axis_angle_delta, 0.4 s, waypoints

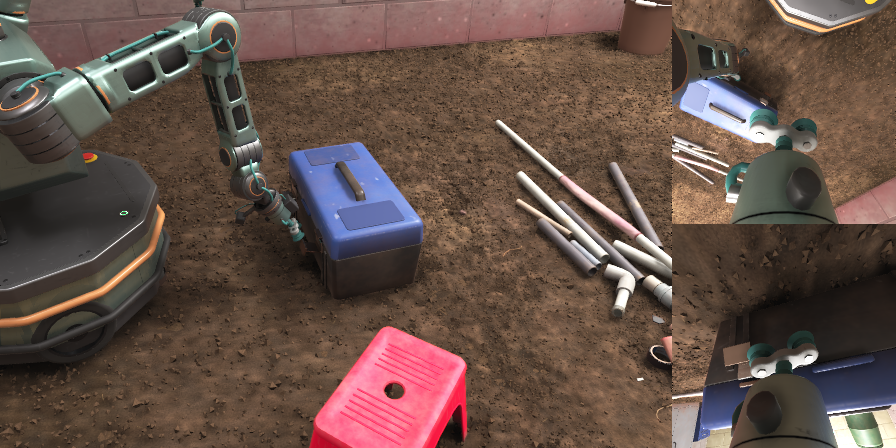R 541 -270 121, 54 -18 -82, 33 95 0, 40. L 458 -33 583, 0 0 -100, 0 100 0, 40. Camera 10 -1189 904, 47 66 -58, 82 -58 0

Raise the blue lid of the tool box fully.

right position: 1.1 -0.6 2.0; rotation: -0.28 -0.96 0.04 5.1
left position: 0.0 0.0 0.0
